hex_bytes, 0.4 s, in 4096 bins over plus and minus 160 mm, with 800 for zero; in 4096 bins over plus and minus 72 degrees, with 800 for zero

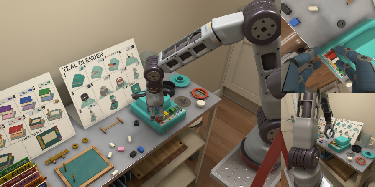R 79 804 852, 6 99 12, -19 -11 98, 33, tips 18 -25 147, 18 24 147, -18 25 147, -18 -24 147. Base. Camera 924, 2 63 77, 100 -2 0

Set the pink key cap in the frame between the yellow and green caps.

B736A384C6FE7AF3B3BC6800800800800800800800800800800800800800800800
